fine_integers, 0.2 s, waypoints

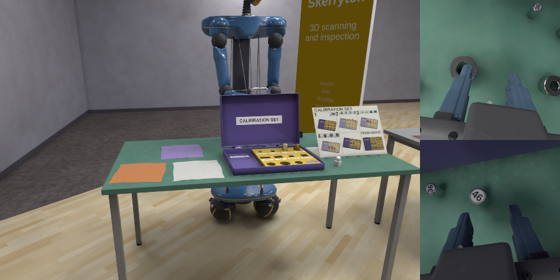R 560 -41 89, 58 -1 -82, -1 -100 0, 48. L 460 140 131, 58 0 -82, 0 -100 0, 44. Base. Camera 2339 -627 594, -95 14 -29, 15 99 -1
55995,-4074,8873,29875,-179,9463,4765,46036,14007,13119,-29949,-39,-9488,4425,0,0,0

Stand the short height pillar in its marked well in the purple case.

58251,-2627,7042,30015,-53,9371,4665,46089,14055,13158,-30004,-51,-9375,4425,4,36,1
